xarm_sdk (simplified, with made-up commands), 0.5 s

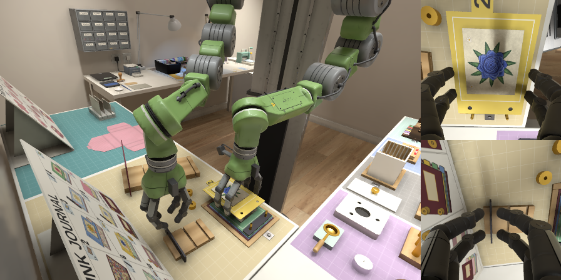R 604 -47 79, 0 4 -100, -91 41 1, 17, tips 18 -16 147, 18 16 146, -18 16 147, -18 -16 146. L 422 58 51, 0 0 -100, -96 29 0, 104, tips 19 61 147, 18 -59 147, -18 -60 147, -18 60 146. Base. Camera 901 223 518, -76 -42 -49, -51 86 5
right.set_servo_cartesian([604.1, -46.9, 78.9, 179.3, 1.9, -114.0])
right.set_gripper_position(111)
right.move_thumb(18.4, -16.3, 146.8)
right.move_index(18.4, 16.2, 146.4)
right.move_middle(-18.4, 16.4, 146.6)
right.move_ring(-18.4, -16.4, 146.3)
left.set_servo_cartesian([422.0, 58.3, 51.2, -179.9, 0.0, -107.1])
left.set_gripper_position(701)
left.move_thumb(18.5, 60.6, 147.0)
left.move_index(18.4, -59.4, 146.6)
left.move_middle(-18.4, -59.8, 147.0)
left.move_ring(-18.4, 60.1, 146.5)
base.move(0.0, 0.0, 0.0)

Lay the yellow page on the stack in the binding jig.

right.set_servo_cartesian([604.4, -47.2, 76.0, 179.8, 2.1, -114.2])
right.set_gripper_position(112)
right.move_thumb(18.4, -17.0, 146.1)
right.move_index(18.4, 16.3, 146.4)
right.move_ring(-18.4, -16.5, 146.3)
left.set_servo_cartesian([422.2, 58.0, 51.5, -179.9, 0.0, -107.1])
left.set_gripper_position(600)
left.move_thumb(18.5, 56.1, 147.6)
left.move_index(18.4, -49.9, 148.2)
left.move_middle(-18.4, -52.6, 148.5)
left.move_ring(-18.4, 49.6, 147.6)
base.move(0.1, 0.1, 0.0)
